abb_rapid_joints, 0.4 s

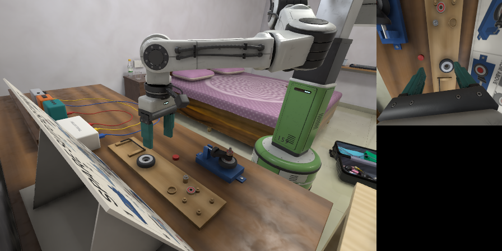R joints -46 76 91 74 -76 -85 41, 878 45 101, 0 0 -100, 94 33 0, 70. Torso joints 417. Camera 1093 461 370, -54 -72 -44, -82 57 7
MoveAbsJ [-45.5,75.6,91.5,74.4,-76.2,-85.0,40.8], vmax, fine, tool0;
g_MoveTo 70.4;
Set_torso [416.7];

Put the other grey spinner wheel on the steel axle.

MoveAbsJ [-38.5,72.5,91.6,63.2,-74.9,-80.5,44.3], vmax, fine, tool0;
